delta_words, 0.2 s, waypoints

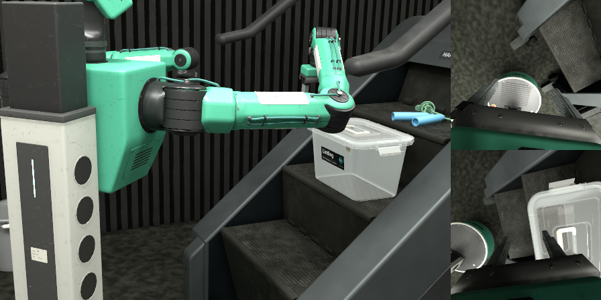R 293 345 1925, -7 98 17, 94 0 35, 66. L -123 417 1900, 0 100 0, 92 0 -39, 110. Camera 841, 0 26 97, 100 -1 0

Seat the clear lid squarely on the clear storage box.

done
